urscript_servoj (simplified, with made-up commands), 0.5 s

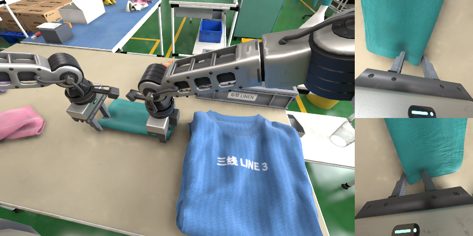R joints 96 -11 -114 78 -86 67 -1, 404 113 18, 12 0 -99, 99 -2 12, 39. L joints 102 69 -122 111 -99 64 -47, 409 329 18, 12 0 -99, -99 2 -12, 45. Torso joints 360. Base. Head 12 49. Camera 115 15 431, 65 13 -75, 20 -98 0
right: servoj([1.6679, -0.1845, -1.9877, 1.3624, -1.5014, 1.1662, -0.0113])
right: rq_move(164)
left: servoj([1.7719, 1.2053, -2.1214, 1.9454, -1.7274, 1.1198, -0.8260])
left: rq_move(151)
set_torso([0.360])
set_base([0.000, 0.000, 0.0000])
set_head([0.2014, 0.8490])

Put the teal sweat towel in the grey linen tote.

right: servoj([1.6498, -0.1874, -1.9870, 1.3102, -1.4887, 1.1715, -0.0597])
right: rq_move(200)
left: servoj([1.7581, 1.1690, -2.1113, 1.8910, -1.6962, 1.1134, -0.8503])
left: rq_move(200)
set_base([0.000, 0.000, -0.0001])
